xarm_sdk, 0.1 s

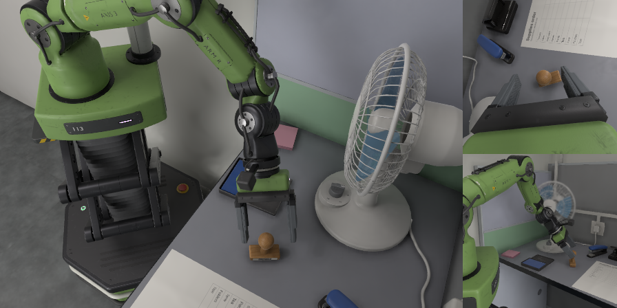R 466 330 78, 64 -5 -77, -32 -92 -21, 82. Camera 774 181 711, -63 16 -76, 24 97 0
arm.set_servo_cartesian([465.5, 330.2, 78.5, -164.7, -37.4, -28.6])
arm.set_gripper_position(741)

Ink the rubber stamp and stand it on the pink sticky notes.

arm.set_servo_cartesian([475.3, 328.2, 53.7, -164.9, -36.8, -29.0])
